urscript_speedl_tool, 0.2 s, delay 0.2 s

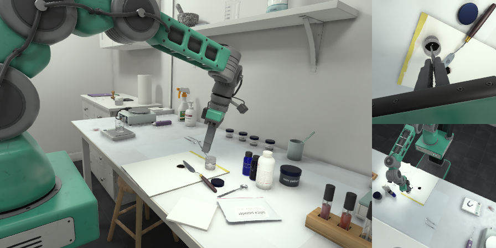R 81 269 751, -20 98 5, -30 -2 -95, 8. Camera 348, 1 24 97, 100 -4 0

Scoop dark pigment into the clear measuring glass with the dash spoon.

speedl(in_tool([-0.035, 0.004, -0.011, -0.01, 0.46, 0.01]), a=5)
rq_move(255)
